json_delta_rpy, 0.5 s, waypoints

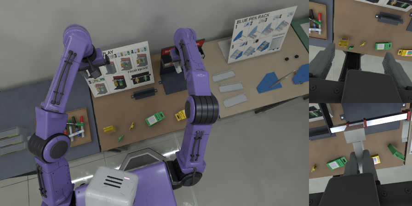R 573 -382 1115, 0 0 -100, 0 -100 0, 12. L 549 1 1268, 0 0 -100, 0 -100 0, 94. Base. Camera 154 -134 1919, 29 -8 -95, -27 -96 0

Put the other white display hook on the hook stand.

{"right": {"position": {"x": -0.5, "y": -0.3, "z": -19.4}, "rotation": {"roll": 0.1, "pitch": 0.0, "yaw": 0.0}, "grip": 0.00}, "left": {"position": {"x": -0.5, "y": -0.3, "z": 0.1}}, "base": {"forward": 0.1, "left": 0.0, "turn_left": 0.0}}
